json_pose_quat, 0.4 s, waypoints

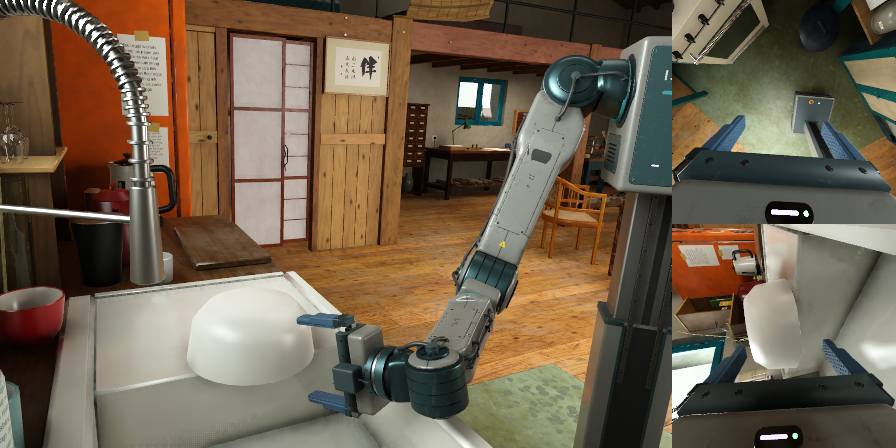R 529 -582 1004, -32 -92 -22, 7 21 -97, 110. L 451 379 1351, 0 0 -100, 0 -100 0, 110. Camera 1143 -342 1373, -92 -32 -24, -33 94 4
{"right": {"position": [0.529, -0.582, 1.004], "rotation": [0.106, -0.131, -0.771, 0.614], "gripper": 0.110}, "left": {"position": [0.451, 0.379, 1.351], "rotation": [0.000, -1.000, 0.000, 0.001], "gripper": 0.110}}

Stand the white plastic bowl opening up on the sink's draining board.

{"right": {"position": [0.510, -0.643, 1.013], "rotation": [0.103, -0.129, -0.770, 0.616]}, "left": {"position": [0.451, 0.378, 1.351]}}
